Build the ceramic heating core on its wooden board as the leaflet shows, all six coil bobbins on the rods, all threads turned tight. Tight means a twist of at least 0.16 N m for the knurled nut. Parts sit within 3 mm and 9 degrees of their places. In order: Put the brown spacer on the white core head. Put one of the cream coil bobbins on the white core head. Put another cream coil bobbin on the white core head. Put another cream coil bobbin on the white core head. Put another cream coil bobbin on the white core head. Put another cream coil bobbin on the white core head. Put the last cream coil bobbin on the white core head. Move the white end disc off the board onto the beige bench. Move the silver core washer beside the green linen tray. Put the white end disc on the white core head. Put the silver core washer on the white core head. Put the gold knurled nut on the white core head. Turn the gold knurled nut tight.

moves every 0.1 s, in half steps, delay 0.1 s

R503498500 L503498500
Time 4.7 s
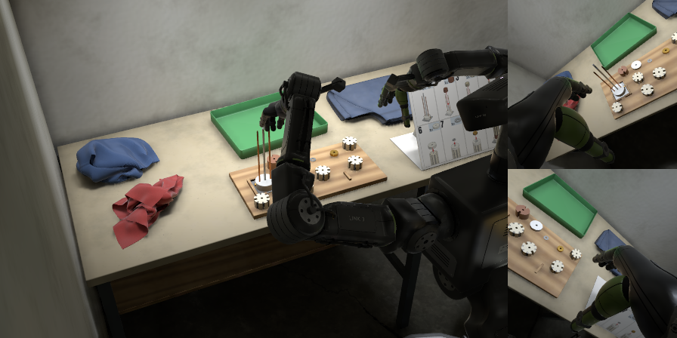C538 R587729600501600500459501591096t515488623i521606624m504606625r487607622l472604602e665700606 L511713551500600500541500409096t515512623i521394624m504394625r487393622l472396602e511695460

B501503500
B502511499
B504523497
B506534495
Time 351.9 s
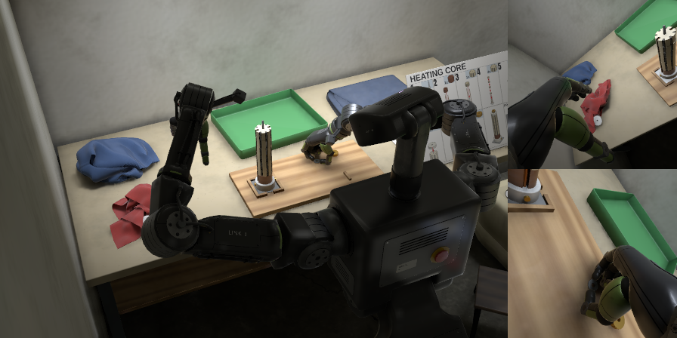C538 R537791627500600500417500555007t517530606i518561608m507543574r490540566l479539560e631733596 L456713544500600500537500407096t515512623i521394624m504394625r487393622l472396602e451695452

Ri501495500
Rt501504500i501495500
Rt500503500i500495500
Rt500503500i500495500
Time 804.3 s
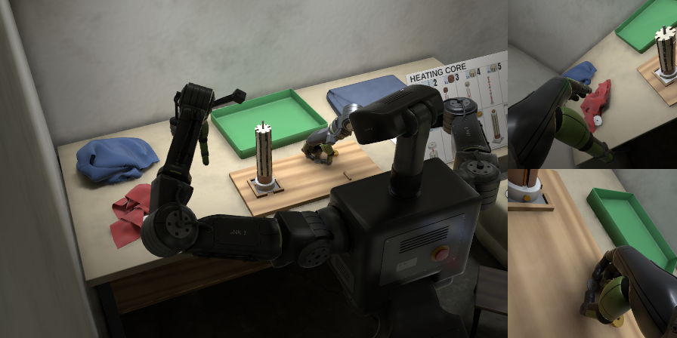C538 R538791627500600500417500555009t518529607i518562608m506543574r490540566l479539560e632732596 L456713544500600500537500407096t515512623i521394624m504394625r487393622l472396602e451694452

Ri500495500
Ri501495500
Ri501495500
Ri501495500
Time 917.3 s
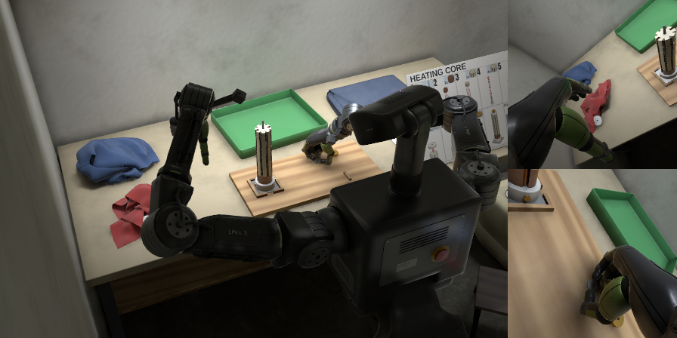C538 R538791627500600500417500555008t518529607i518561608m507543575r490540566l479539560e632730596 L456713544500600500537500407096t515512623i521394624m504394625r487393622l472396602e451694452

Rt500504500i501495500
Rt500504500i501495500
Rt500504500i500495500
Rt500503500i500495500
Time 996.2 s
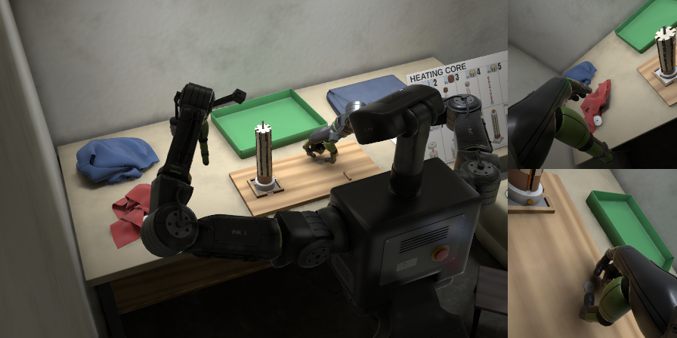C538 R540789625500600500417500555018t517524606i517570608m507543574r490540566l479539560e634729596 L456713544500600500537500407096t515512623i521394624m504394625r487393622l472396602e451694452

hold
hold
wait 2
Rt500505500i500495500
hold
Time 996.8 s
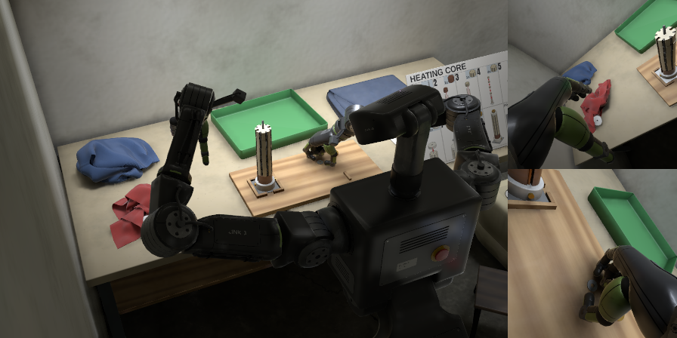C538 R540791626500600500417500555018t517524606i517570608m507543574r490540566l479539560e634729596 L456713544500600500537500407096t515512623i521394624m504394625r487393622l472396602e451694452

Ri500495500
Ri500495500
Rt500501500i500495500
Rt500497500i501495500
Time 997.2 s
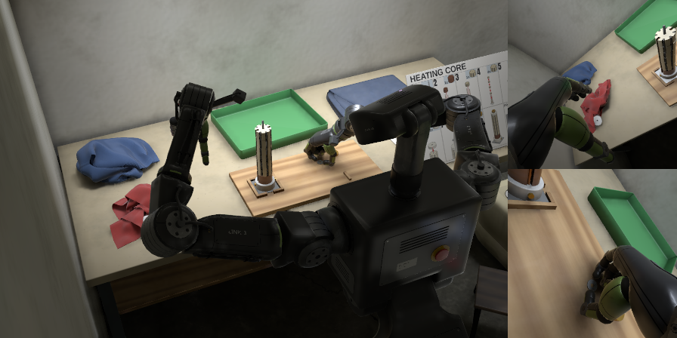C538 R540791626500600500417500555009t517529606i518563608m507543574r490540566l479539560e634729596 L456713544500600500537500407096t515512623i521394624m504394625r487393622l472396602e451694452

Ri501495500
Ri501495500
Ri500495500
Rt500499500i500495500
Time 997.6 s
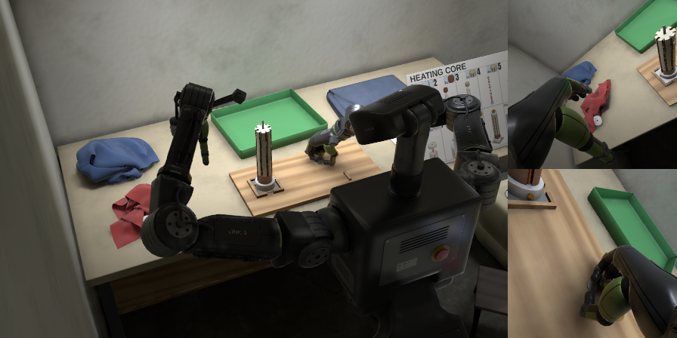C538 R540791626500600500417500555009t517526606i519557608m507543574r490540566l479539560e634729596 L456713544500600500537500407096t515512623i521394624m504394625r487393622l472396602e451694452

Ri501495500
Rt500502499i500499499
R501498498t500505499i500498498m500500498r500500498l500500498
Rt500505500i500498500m499500500r499500500l499500500
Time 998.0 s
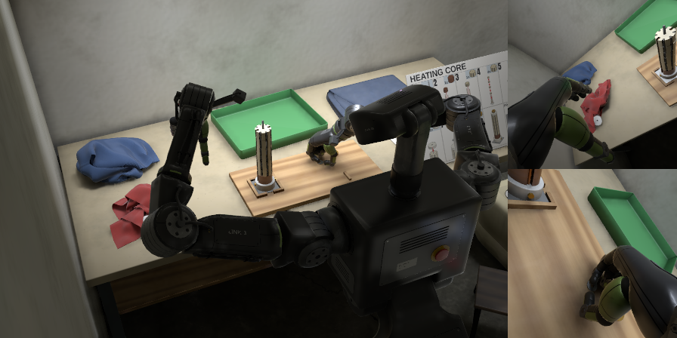C538 R540791626500600500417500555006t517527606i519553607m507543574r490540566l479539560e633729596 L456713544500600500537500407096t515512623i521394624m504394625r487393622l472396602e451694452

Rt500504501l499500500
Rt500504501i500499501r500500501l500500501
Rt500505500
Rt500505500
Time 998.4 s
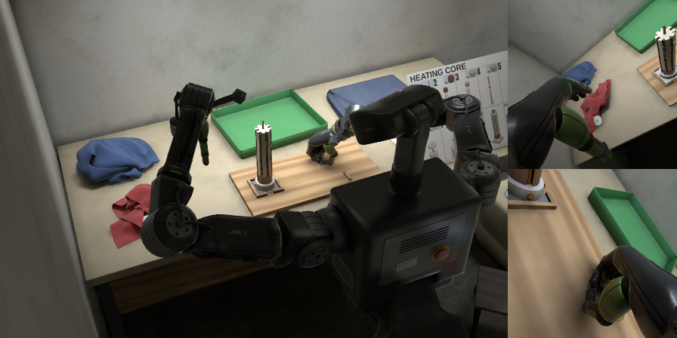C538 R539791625500600500417500555000t517533607i519551608m506543573r490540566l478539560e633729596 L456713544500600500537500407096t515512623i521394624m504394625r487393622l472396602e451694452

Rt500505500
Rt500505500
Rt500505500
Rt500505500
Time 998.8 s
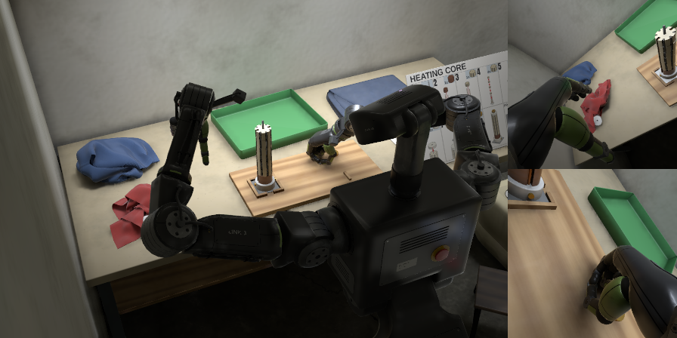C538 R539791625500600500417500555000t517538607i519552608m506543574r490540566l479539560e633729596 L456713544500600500537500407096t515512623i521394624m504394625r487393622l472396602e451694452

Rt500501499i500498499
R503492500t500499499i500499499
R503480500t500493500i499507500
R504468498t500487500i498515500
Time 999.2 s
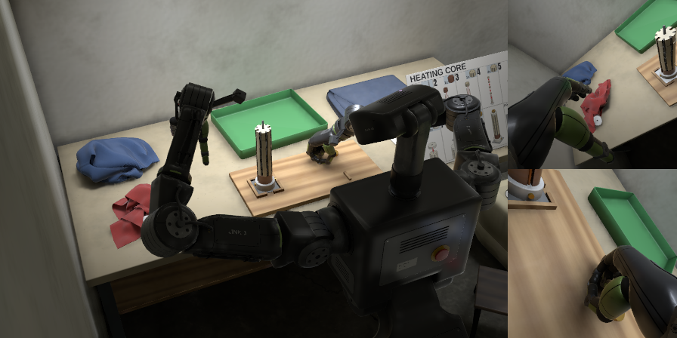C538 R539791625500600500417500555000t517539607i519552608m506543574r490540566l479539560e633729596 L456713544500600500537500407096t515512623i521394624m504394625r487393622l472396602e451694452

R502462497t500486500i498517500m500500501
R501462498
R501464498
R503474500i500502500
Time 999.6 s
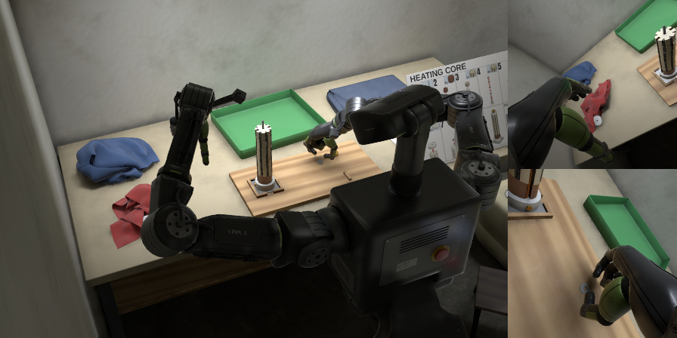C538 R539784625500600500417500555015t517526607i517568608m506543574r490540566l479539560e634726596 L456713544500600500537500407096t515512623i521394624m504394625r487393622l472396602e451694452

R503486500
hold
hold
R503514500
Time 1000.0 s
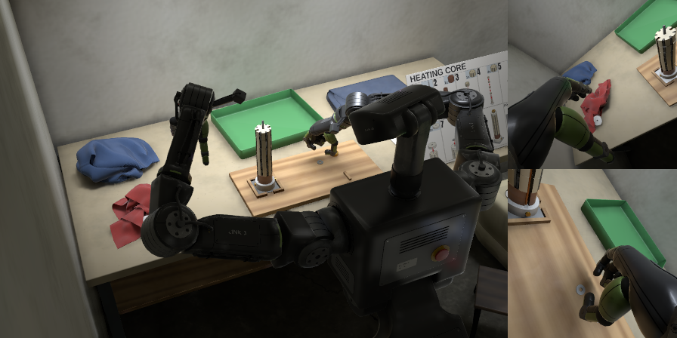C538 R540781625500600500417500555018t517524607i517570608m506543575r490540566l479539560e634725596 L456713544500600500537500407096t515512623i521394624m504394625r487393622l472396602e451694452

R503530500
R503540500
R501538498
R504528498
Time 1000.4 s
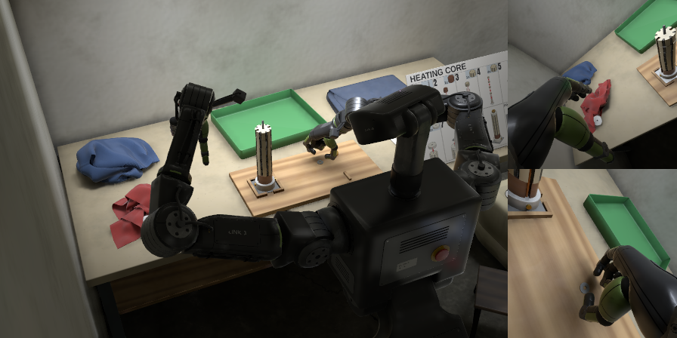C538 R540787626500600500417500555018t517524607i517570608m506543575r490540566l479539560e634729596 L456713544500600500537500407096t515512623i521394624m504394625r487393622l472396602e451694452

R504518498
hold
R501500498
hold
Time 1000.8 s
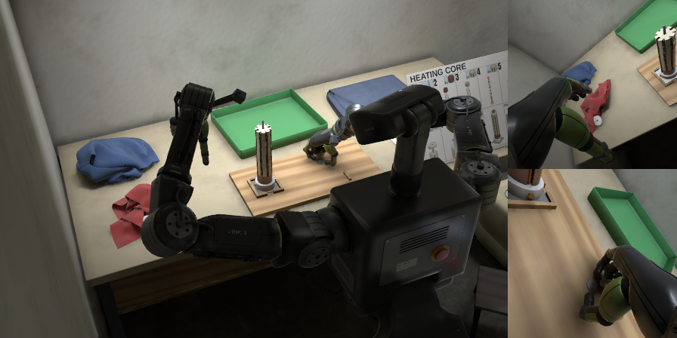C538 R540791625500600500417500555018t517524607i517570608m506543575r490540566l479539560e634730596 L456713544500600500537500407096t515512623i521394624m504394625r487393622l472396602e451694452

hold
R503498500t500505500i500495500
hold
Ri500495500
Ri501495500
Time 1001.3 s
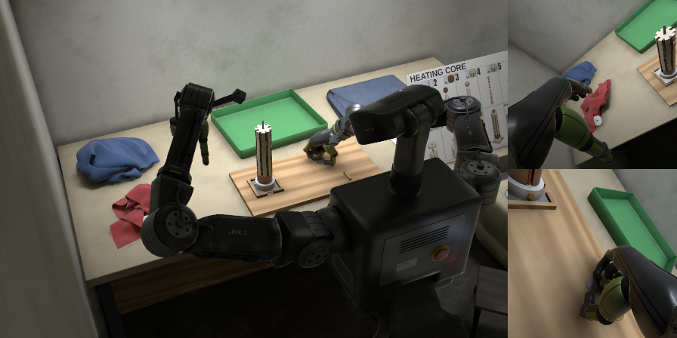C538 R540791625500600500417500555012t517528607i517566608m506543575r490540566l479539560e634730596 L456713544500600500537500407096t515512623i521394624m504394625r487393622l472396602e451694452

Ri501495500
Rt501501500i501494500
Rt500503500i500494500
Rt500504500i500494500
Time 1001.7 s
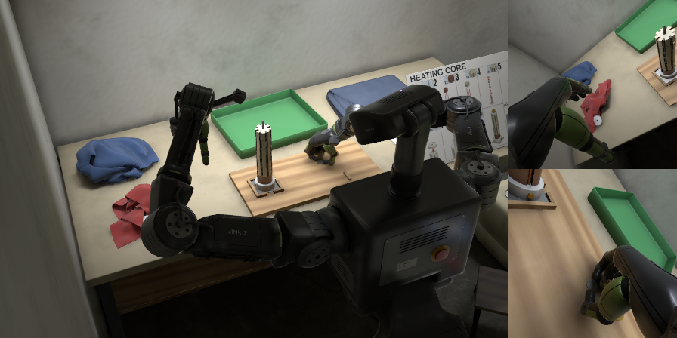C538 R540791625500600500417500555008t517529607i518561608m506543574r490540566l479539560e634730596 L456713544500600500537500407096t515512623i521394624m504394625r487393622l472396602e451694452

Rt500504500i501494500
Rt500504499i501494499
Ri501494499
Rt500503500
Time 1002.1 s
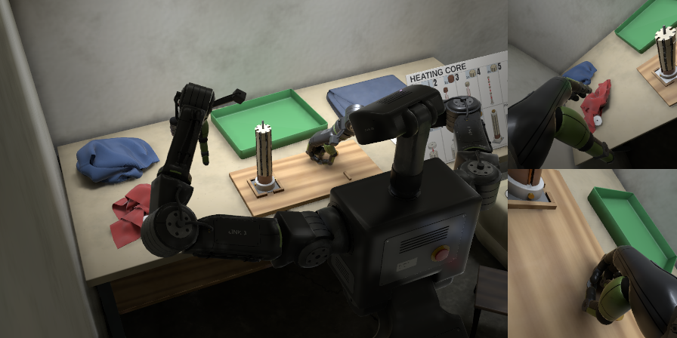C538 R540791625500600500417500555000t517534607i519555608m506543574r490540566l479539560e634730596 L456713544500600500537500407096t515512623i521394624m504394625r487393622l472396602e451694452

Rt500503500i500498500
Rt500503500
Rt500504500
Rt500504500
Rt500505500
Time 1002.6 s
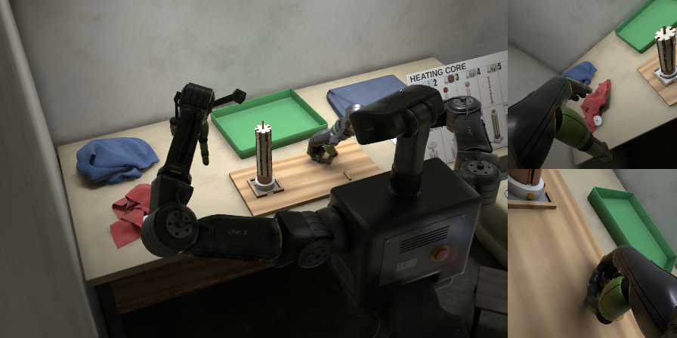C538 R540791625500600500417500555000t517539607i519551608m506543574r490540566l479539560e634730596 L456713544500600500537500407096t515512623i521394624m504394625r487393622l472396602e451694452

Rt500501499i500498499m500501500
Rt501502498i501497498m500500498r500500498l500500498
R501496498
R501486498t500498499i500502499
R503472500t499490500i498512500m500500501r500500501l501500501e502482501
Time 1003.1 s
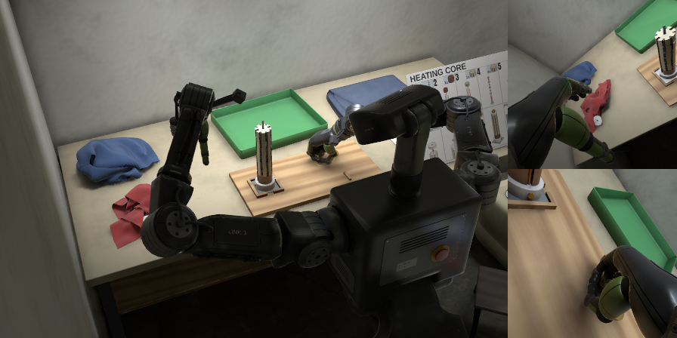C538 R540791625500600500417500555000t518540606i520551608m506543573r490540564l478539558e634730596 L456713544500600500537500407096t515512623i521394624m504394625r487393622l472396602e451694452

R503464500t499485501i498517500e500476500
R503462500t500488500i498516500r500500502
R502464497t500492501l500500501
R504468498t500497500
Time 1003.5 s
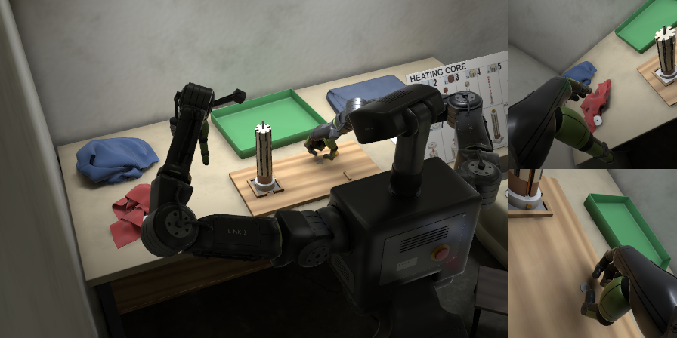C538 R540784626500600500417500555013t517527606i518567608m506543574r490540566l479539559e634726596 L456713544500600500537500407096t515512623i521394624m504394625r487393622l472396602e451694452

R501480498t500498500
hold
hold
R503498500
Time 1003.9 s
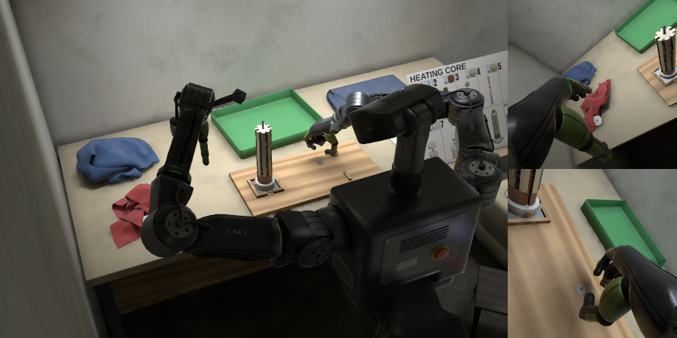C538 R540780625500600500417500555018t517524606i517570607m506543574r490540566l479539560e634725596 L456713544500600500537500407096t515512623i521394624m504394625r487393622l472396602e451694452

R503500500
R503514500
R503530500
R503538500
R503538500
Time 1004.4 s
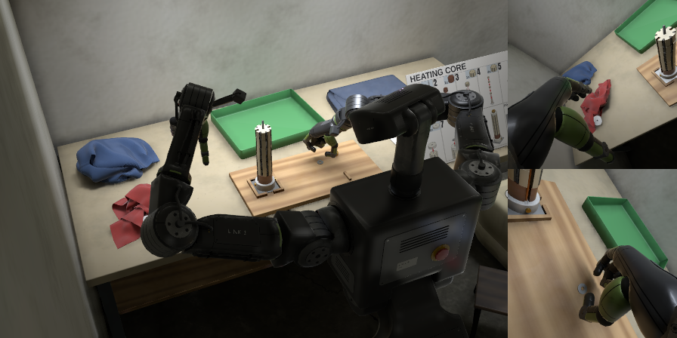C538 R540785626500600500417500555018t517524606i517570607m506543574r490540566l479539560e634728596 L456713543500600500537500407096t515512623i521394624m504394625r487393622l472396602e451694452

R503530500
R503520500
hold
hold
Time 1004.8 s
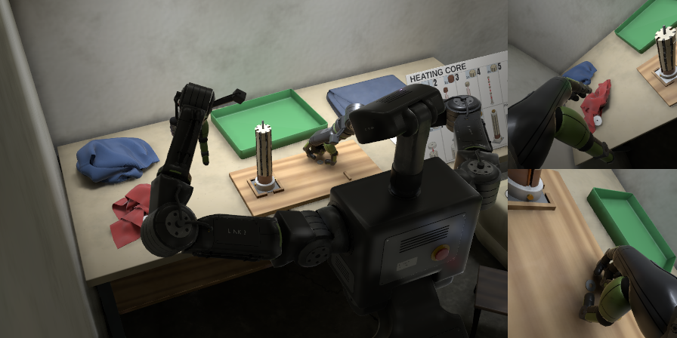C538 R540791626500600500417500555018t517524606i517570607m506543574r490540566l479539560e634730596 L456713544500600500537500407096t515512623i521394624m504394625r487393622l472396602e451694452

R502498497
hold
Rt500505500i500495500
R503498500
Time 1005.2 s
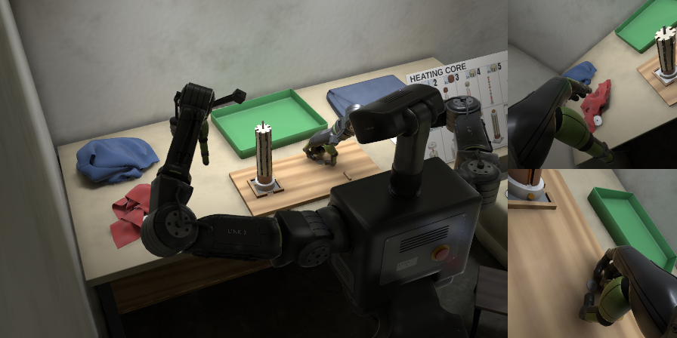C538 R540791625500600500417500555018t517524606i517570607m506543574r490540566l479539560e634730596 L456713544500600500537500407096t515512623i521394624m504394625r487393622l472396602e451694452

hold
Ri500495500
Rt500501500
Rt500501500i500495500
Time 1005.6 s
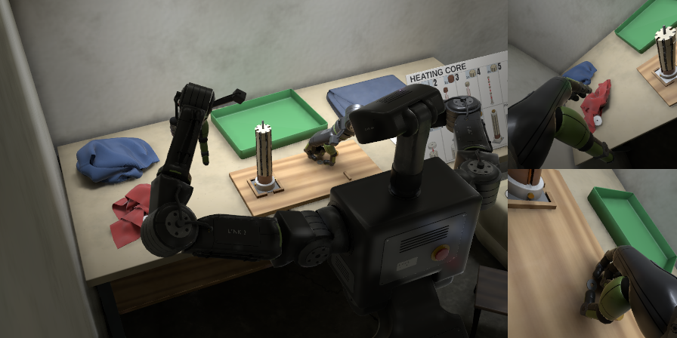C538 R540791626500600500417500555011t517529606i517565608m506543574r490540566l479539560e634730596 L456713544500600500537500407096t515512623i521394624m504394625r487393622l472396602e451694452

Rt500503500i500495500
Rt500503500i500495500
Rt500504500i500495500
Rt500503500i500495500
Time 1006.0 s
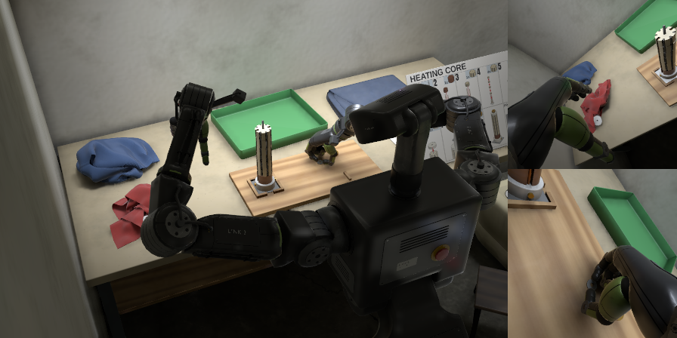C538 R540791626500600500417500555005t517531606i518560608m506543574r490540566l479539560e634730596 L456713544500600500537500407096t515512623i521394624m504394625r487393622l472396602e451694452

Rt501503500i501495500
Rt500503500i501495500
Rt500503500i501495499
Rt500501499i500498499r500500499l500500499
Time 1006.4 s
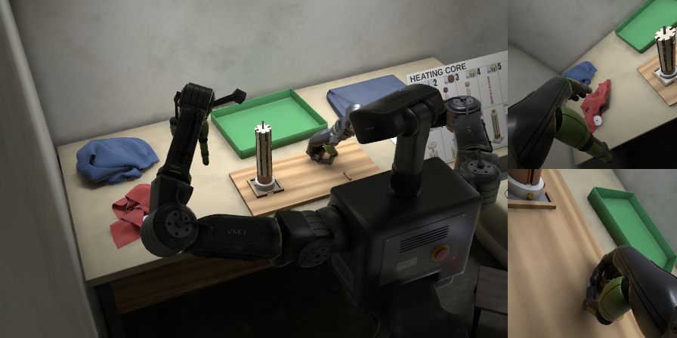C538 R540791626500600500417500555000t518535607i519553608m506543574r490540566l479539560e634730596 L456713544500600500537500407096t515512623i521394624m504394625r487393622l472396602e451694452

Rt500503500i500498500r499500500l501500500
Rt500503500i500499500l501500500
Rt500504500l500500501
Rt500505500
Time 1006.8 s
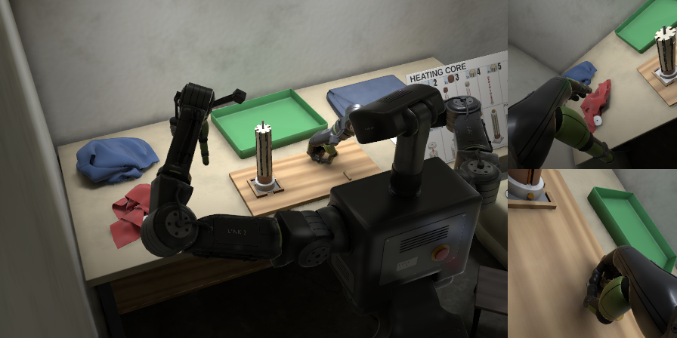C538 R540791626500600500417500555000t517539606i519552608m506543574r490540566l479539560e634730596 L456713544500600500537500407096t515512623i521394624m504394625r487393622l472396602e451694452

Rt500500499
R503496500t500500499i500498499r501500500l500500499
R503484500t500496500i499502499
R503472500t500492500i499512500
R501464498t500489500i498516500l501500500e500476500 Le502500501
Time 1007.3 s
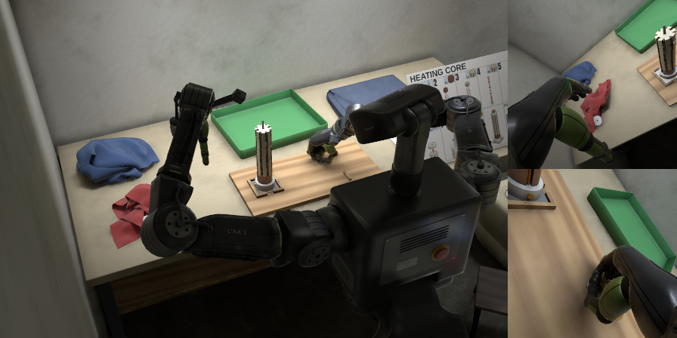C538 R540789626500600500417500555000t517538606i519552608m506543574r490540566l478539559e634729596 L456713544500600500537500407096t515512623i521394624m504394625r487393622l472396602e451694452

R501462498t500489501i498516500
R502464497t500491502
R503468500t500495500
R503480500i500501500
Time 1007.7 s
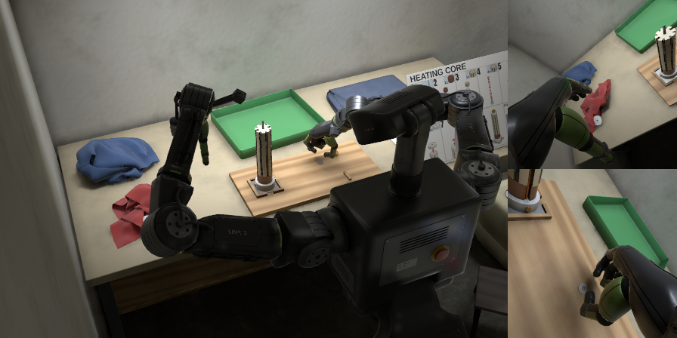C538 R540783626500600500417500555015t517526607i517569608m506543574r490540566l479539559e634726596 L456713543500600500537500407096t515512623i521394624m504394625r487393622l472396602e451694452

R503492500
hold
hold
R501514498
R501532498
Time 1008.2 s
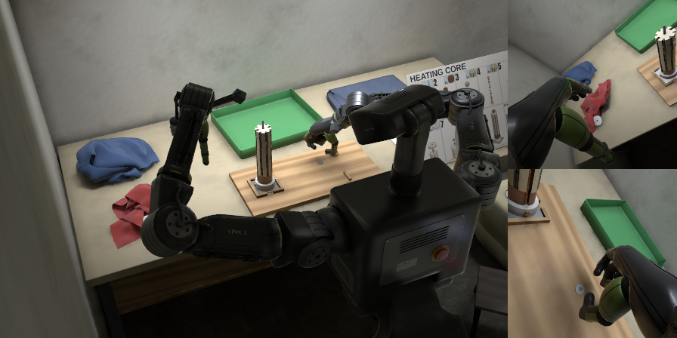C538 R540780626500600500417500555018t517524606i517570608m506543574r490540566l479539559e634725596 L456713544500600500537500407096t515512623i521394624m504394625r487393622l472396602e451694452

R501542498
R501538498
R502530497
R501518498
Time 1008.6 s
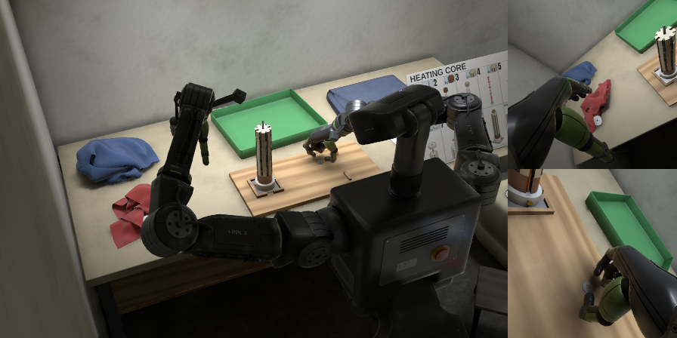C538 R540788626500600500417500555018t517524606i517570608m506543574r490540566l479539559e634729596 L456713544500600500537500407096t515512623i521394624m504394625r487393622l472396602e451694452

R503508500
hold
hold
hold
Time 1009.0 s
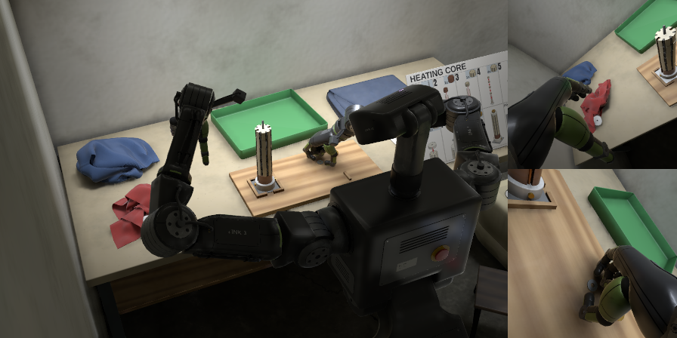C538 R540791625500600500417500555018t517524606i517570608m506543574r490540566l479539559e634730596 L456713544500600500537500407096t515512623i521394624m504394625r487393622l472396602e451694452

Rt500505500i500495500
hold
Ri500495500
Ri501495500
Rt500501500i501495500
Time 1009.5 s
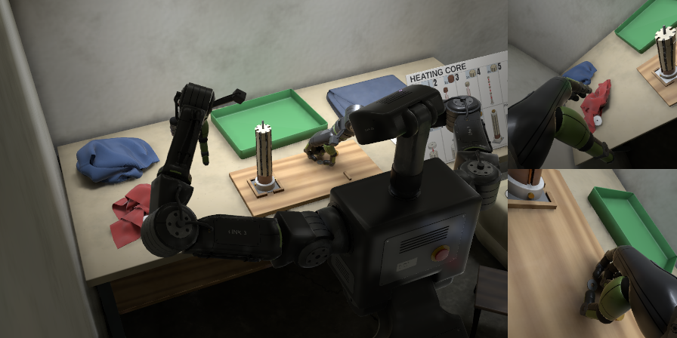C538 R540791625500600500417500555011t517529606i517566608m506543574r490540566l479539559e634730596 L456713544500600500537500407096t515512623i521394624m504394625r487393622l472396602e451694452

Rt500497500i501495500
Rt500496500i501495500
Ri500495500
Ri500495500
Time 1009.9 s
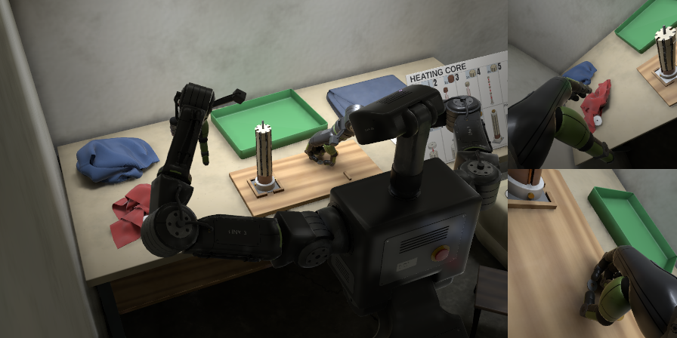C538 R540791625500600500417500555010t517526606i519559608m506543574r490540566l479539559e634730596 L456713544500600500537500407096t515512623i521394624m504394625r487393622l472396602e451694452

Ri500495500
Ri501495500
Ri501495499
Rt500503499i500498498r500500499
